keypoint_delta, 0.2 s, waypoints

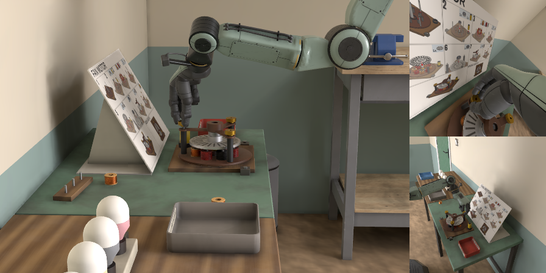R -59 395 1755, 0 100 0, -33 0 94, 18, tips 20 38 148, 31 75 150, 8 74 149, -14 50 71. Base. Camera 511, 0 25 97, 100 1 0

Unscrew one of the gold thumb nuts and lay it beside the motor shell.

R500495501498500515503500485t501518494i498491497m500492497r500501497
